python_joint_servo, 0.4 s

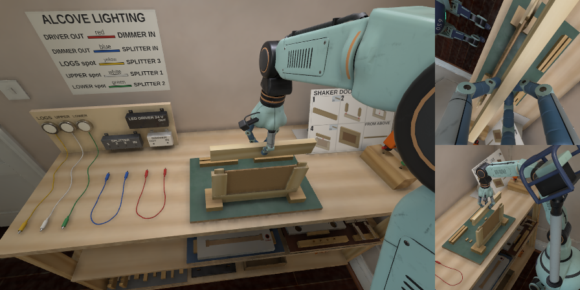R joints -3 9 93 0 72 3, 448 23 268, -3 0 -100, 100 0 -3, 17, tips 0 -22 146, 11 9 144, -11 9 144. Torso joints 270. Base. Camera 54 201 664, 72 -8 -69, -10 -99 0
arm.servo_j([-0.052, 0.157, 1.622, -0.005, 1.254, 0.053])
arm.gripper.move(0.017)
arm.move_thumb(0.000, -0.022, 0.146)
arm.move_index(0.011, 0.009, 0.144)
arm.move_middle(-0.011, 0.009, 0.144)
torso.move(0.270)
base.move(0.000, 0.000, 0.000)

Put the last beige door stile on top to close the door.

arm.servo_j([-0.055, 0.112, 1.720, -0.005, 1.208, 0.056])
arm.gripper.move(0.002)
arm.move_thumb(0.000, -0.013, 0.143)
arm.move_index(0.009, 0.004, 0.142)
arm.move_middle(-0.007, 0.004, 0.141)
